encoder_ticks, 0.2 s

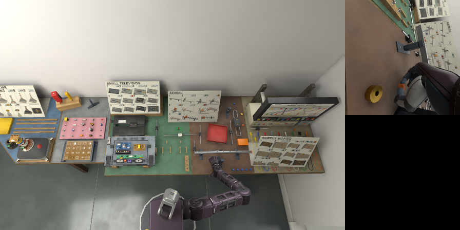R joints 46 76 -91 103 -2 -29 52, 433 -378 764, 23 -41 -88, 87 50 0, 4, tips 15 26 90, 16 48 92, 5 37 59, -8 34 53, -18 33 48. Torso joints 664. Base. Camera 17 -20 2472, 43 -2 -90, -2 -100 1
2568,2916,1007,3223,2029,1722,2638,4,15,26,90,16,48,92,5,37,59,-8,34,53,-18,33,48,664,0,0,2048

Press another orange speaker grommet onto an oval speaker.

2576,2924,1006,3235,2043,1718,2626,0,15,29,90,16,44,90,5,37,57,-8,34,51,-18,33,47,664,0,0,2048
